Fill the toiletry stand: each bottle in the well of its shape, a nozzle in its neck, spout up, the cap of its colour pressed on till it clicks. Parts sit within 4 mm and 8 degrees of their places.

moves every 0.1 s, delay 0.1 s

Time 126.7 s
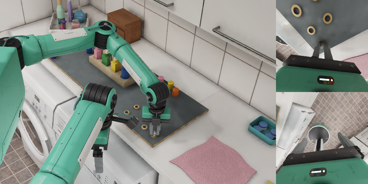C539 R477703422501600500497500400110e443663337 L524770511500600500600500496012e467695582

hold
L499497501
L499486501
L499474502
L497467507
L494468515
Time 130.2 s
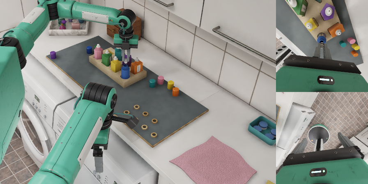C539 R477703422501600500497500400110e443663337 L491742604500600500600500496011e401688629

hold
L499498499
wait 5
L499504498
L498509498499500499500
L498512499
L498512500
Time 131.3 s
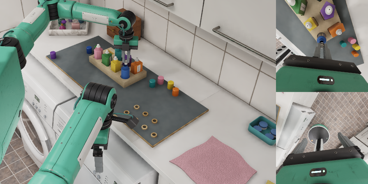C539 R477703422501600500497500400110e443663337 L491744604501600500600499496011e401689629

L499510499
L499507498
hold
L499500499
hold
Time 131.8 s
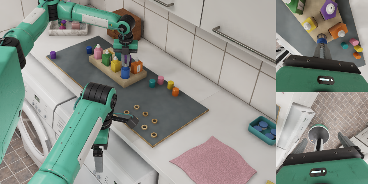C539 R477703422501600500497500400110e443663337 L491748604501600500600499496011e401689629

hold
L499500499500500500515
hold
hold
hold
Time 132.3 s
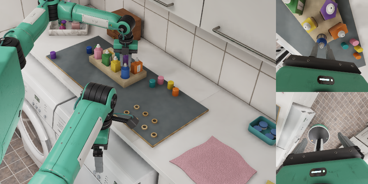C539 R477703422501600500497500400110e443663337 L491749604501600499600499496026e401689629

L499496498
L499487498
L502479498500501500500
L512481496500503500500
L524489493501505500519e526492492
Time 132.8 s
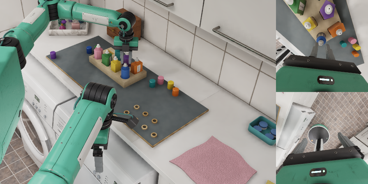C539 R477703422501600500497500400110e443663337 L494743603501600499600499495026e403689629

L533498490501506500500e537492488
L538505489500507500500e538494486
L538518489500508500500
L536526489500508500500
L532530490500508499500
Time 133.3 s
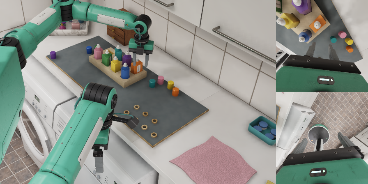C539 R477703422501600500497500400110e443663337 L511747599500600499599500483045e419686624

L529528491501507499500
L523524494501506499500
L517519495500505499500
L510515497500503499500
L504510498500502500500
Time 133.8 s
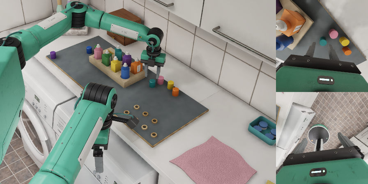C539 R477703422501600500497500400110e443663337 L525761596500600499596499472045e434690616

L501505499
L499501499
hold
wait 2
L499504499
L499511499501500500500
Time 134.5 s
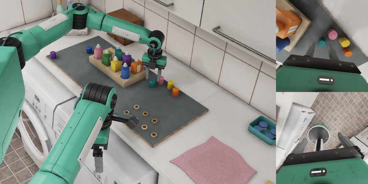C539 R477703422501600500497500400110e443663337 L525763596500600499596499471045e435691615

L498517499
L499517499
L499512499
L499505499
hold
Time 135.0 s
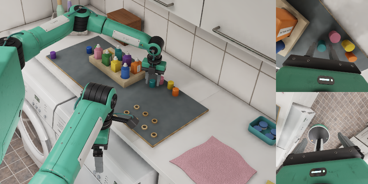C539 R477703422501600500497500400110e443663337 L525771596500600500596500471045e436694614

hold
L499498499500500499460
L499499499500500499460
L499499499500500500467
hold
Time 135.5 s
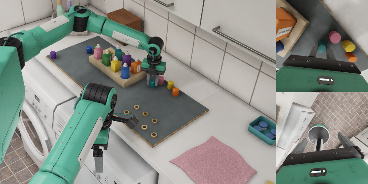C539 R477703422501600500497500400110e443663337 L525771596501600500596499471029e436694615

L498496500
L496485503500499500500
L492471507e492489506
L487460514500498500500e486486509
L481454520500497500500e481485512
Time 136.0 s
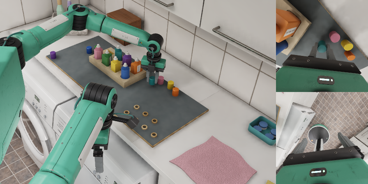C539 R477703422501600500497500400110e443663337 L524765598501600500596499472029e434692616

L479452523500496500500
L478454523500496500500
L477462524500497500500
L475472527500497501500
L470483533501497501500
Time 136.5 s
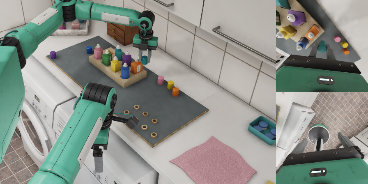C539 R477703422501600500497500400110e443663337 L512742610501600500598499478029e417686624

L466491539501497500500
L462496542500496500500
L462496542500496500500
L464496540500497500500
L467496536500497500500
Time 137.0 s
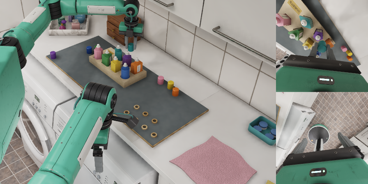C539 R477703423501600500497500400110e443663337 L495738629501600500599499484029e401688629

L472498530
L478500524500498501500
L485504515
L492507508501499500500
L496505502
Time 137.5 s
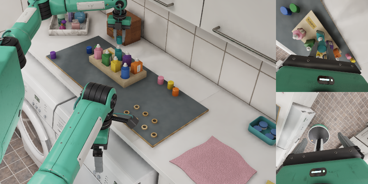C539 R477703422501600500497500400110e443663337 L482739643500600499599499488029e389690631

hold
hold
hold
hold
L499504499
L498510499
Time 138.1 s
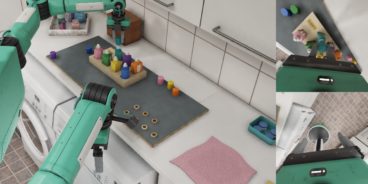C539 R477703422501600500497500400110e443663337 L481740644501600500599499488029e388690631

L498512499
L498511499
L499510498
L499509498
L499505499
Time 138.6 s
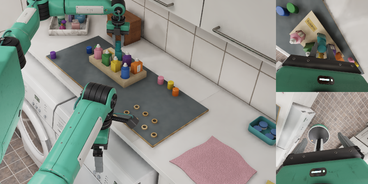C539 R477703422501600500497500400110e443663337 L481747644501600500599499488029e388691631

hold
hold
hold
L499503499
L499509499
L499512499
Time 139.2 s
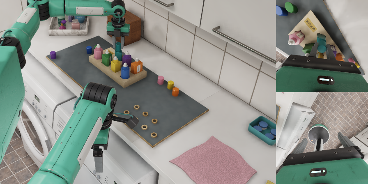C539 R477703422501600500497500400110e443663337 L481749644501600500599499488029e388691631

L499510499
L499510499
L499508499
L500501499
L500494499
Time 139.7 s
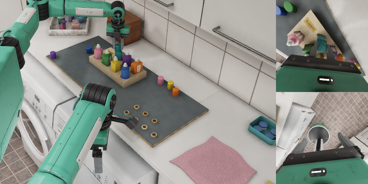C539 R477703422501600500497500400110e443663337 L481750644501600501599499488029e388691631

L499492499
hold
hold
hold
hold
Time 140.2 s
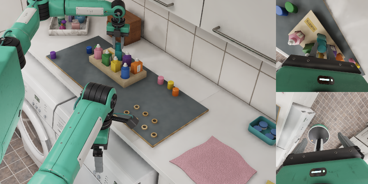C539 R477703422501600500497500400110e443663337 L481749644501600501599499488029e388691631

hold
L500501499
L499504499
hold
L499500499500500499516
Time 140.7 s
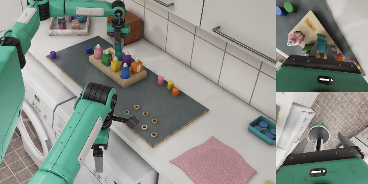C539 R477703422501600500497500400110e443663337 L481750644501600501599500488029e388691631

hold
hold
hold
L499497499
L499487499
L498476499
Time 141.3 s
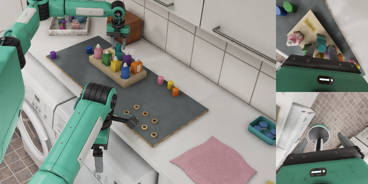C539 R477703422501600500497500400110e443663337 L481750644501600501599499488045e388691631

L495472502500503500500
L491476507500507500500
L481485518500511500500
L471495527500514501500
Re501500501 L467506531500515501500e477507501
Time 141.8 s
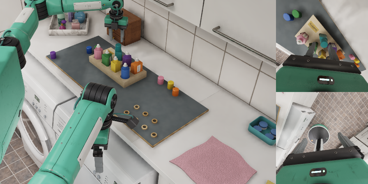C539 R477703422501600500497500400110e443663337 L475739649501600500597499477045e382691631

L468514530500516500500e478508500
L469522528500516500500e480506500
L470528528500517500500e481504499
L472530526500516500500
L475527523500514500500
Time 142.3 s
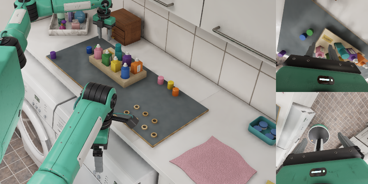C539 R477703422501600500497500400110e443663337 L460749663501600500588499452045e372694631

L479523518501512500500
L484520513501510500500
L490515508500507500500
L495511503500504500500
L498505500500502500500
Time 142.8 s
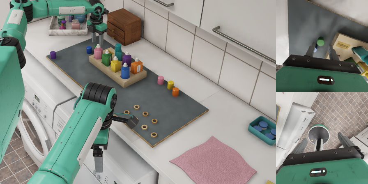C539 R477703422501600500497500400110e443663337 L451762672501600499575499434045e368694630

hold
hold
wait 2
L498505499
L498511499501500500500
L498516499
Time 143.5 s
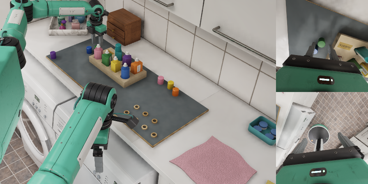C539 R477703422501600500497500400110e443663337 L450765672500600500575499434045e368694630

L499517499
L499512499
L499505499
hold
hold
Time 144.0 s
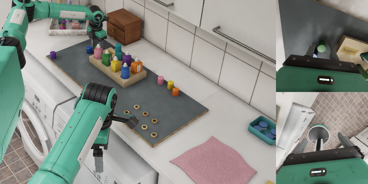C539 R477703422501600500497500400110e443663337 L450771672500600500575500434045e369693631

L499498499500500500460
L499498499500500500460
L499498499500500500460
L499499499500500499490
L499497498500499499490
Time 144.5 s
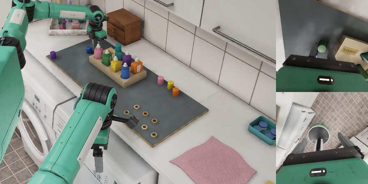C539 R477703422501600500497500400110e443663337 L450771672500600500575500434029e369693631

L501485494500497500490e497504499
L503471488500493500500
L507460480500489500500
L509455472500485500500
L512454468500484500500
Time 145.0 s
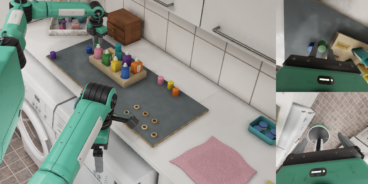C539 R477703422501600500497500400110e443663337 L453759666501600500582499443029e366694630

L512456467500483500500
L512463466500484500500e510500501
L512472465499486500500e511502501
L514482460499486500500
L515490456500486500500
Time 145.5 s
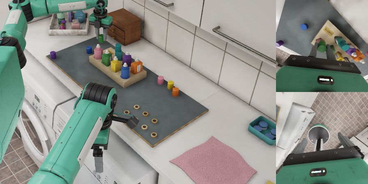C539 R477703422501600500497500400110e443663337 L460740649501600500595499469029e369694631

L514495459500488500500
L511497466499490500500
L507502478499492500500
L504505487500495500500
L501504494500498500500
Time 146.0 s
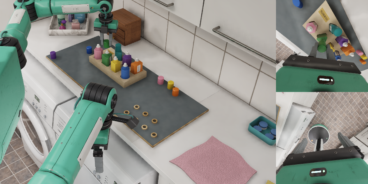C539 R477703422501600500497500400110e443663337 L467739633500600500599500486029e374693631

L499501497
hold
hold
hold
L499504499
L498510499499499500500
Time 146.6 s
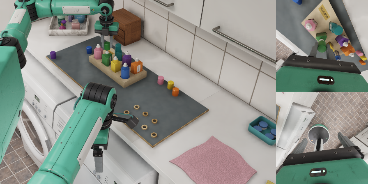C539 R477703422501600500497500400110e443663337 L467741632500600500599500488029e374693631

L498512499
L498511499
L499510499
L499509499
L499505499
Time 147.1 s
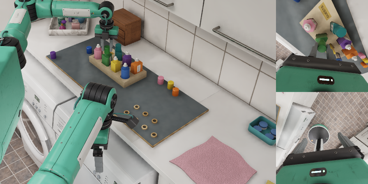C539 R477703422501600500497500400110e443663337 L467747632500600500599500489029e374693631

hold
hold
hold
hold
hold
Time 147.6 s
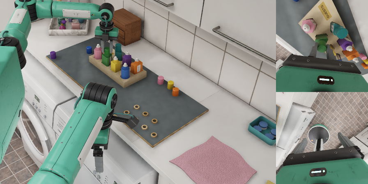C539 R477703423501600500497500400110e443663337 L467748632500600499599500489029e374693631

L499504499
L499509499
L499511499
L499511499
L500511499
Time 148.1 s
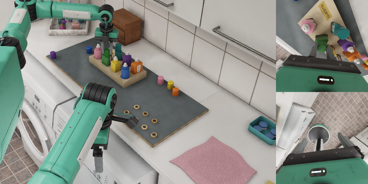C539 R477703422501600500497500400110e443663337 L467750632500600500599500489029e374692631

L500509499
L500501499499501500500
L500494499
L500492499
hold
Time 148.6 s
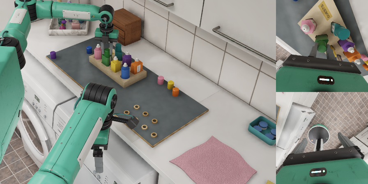C539 R477703423501600500497500400110e443663337 L467750632500600499599500489029e374692631

L499495498
hold
hold
hold
L500503499
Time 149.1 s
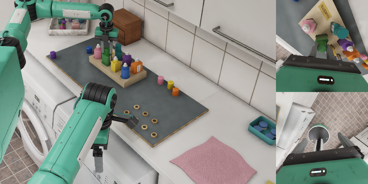C539 R477703422501600500497500400110e443663337 L467749632500600499599500488029e374692631

L500506498
L499505498
L499501499500500499516
Le502503499
L499500499
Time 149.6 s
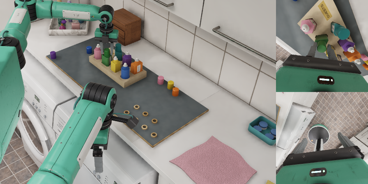C539 R477703422501600500497500400110e443663337 L467751632500600500599500488045e374692631

hold
L498496499
L499484499
L498472499
L493469501
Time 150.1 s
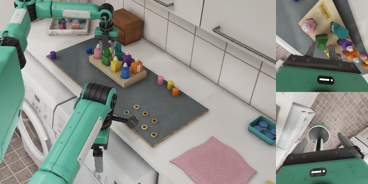C539 R477703422501600500497500400110e443663337 L467745632501600499599499488045e373693631

L484475504e490505499
L468486510e474511497
L454497515
L446504517
L444508517
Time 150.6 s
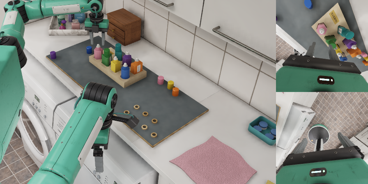C539 R477703423501600500497500400110e443663337 L449740637501600499599499489045e357697628

L445510516e452510486
L447513516e455510484
L447515517e457509482
L446515517e456507479
L446516517e459505478
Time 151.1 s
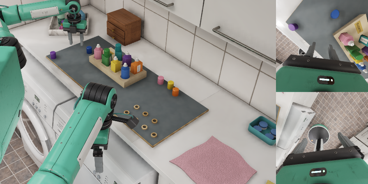C539 R477703422501600500497500400110e443663337 L421748645501600499599499488045e332702618

L447517516501500500500e462504477
L450518515e466505477
L455518514e472506479
L463518512e479505483
L472518508e486503488
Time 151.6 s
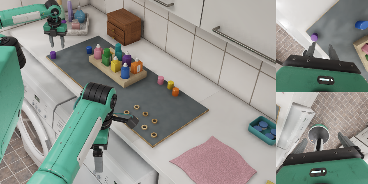C539 R477703422501600500497500400110e443663337 L397758652501600500599499488045e316705606

L484515504e492503493
L492512501e497502497
L497506500e499501499
Le500500500
hold
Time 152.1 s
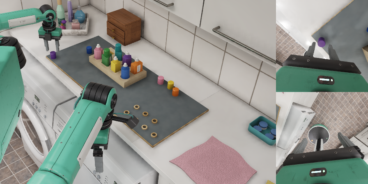C539 R477703422501600500497500400110e443663337 L392763654501600500599499488045e314706604

L499499499
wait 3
L499505499
L499511499
L499517500e502507500
L499518500e502508500
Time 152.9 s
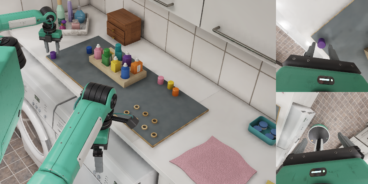C539 R477703422501600500497500400110e443663337 L392767654500600500599500488045e314706604

L499512499
L498505499
hold
L499499499
L499499499500500500460
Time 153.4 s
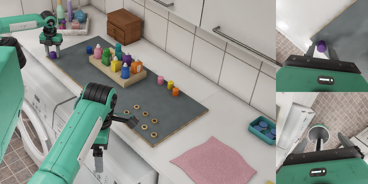C539 R477703422501600500497500400110e443663337 L392771654501600500599499489045e314708604

L499499499500500500460
L499499499500500500460
hold
L501497499
L507488497
L516478494e509496508
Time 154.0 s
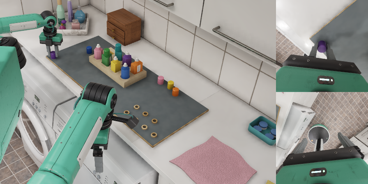C539 R477703422501600500497500400110e443663337 L393771654500600500599500489030e315707605

L531473490e518496515
L544473487e528496522
L550474486e534494525
L551474485e538494525
L550474485e539494523
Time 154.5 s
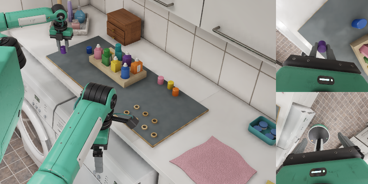C539 R477703422501600500497500400110e443663337 L413758649500600500599500489030e329705616

L549474485e542493522
L550474485e546491521
L551474485e547489519
L551476485e548490516
L551478485e550487514
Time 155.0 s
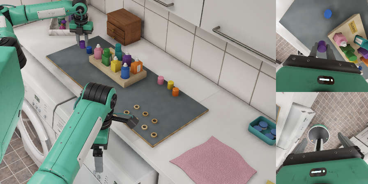C539 R477703422501600500497500400110e443663337 L440745643500600500599500489030e352700626

L552484485e553485512
L553491484e553488508
L555494484
L555494484
L552497484
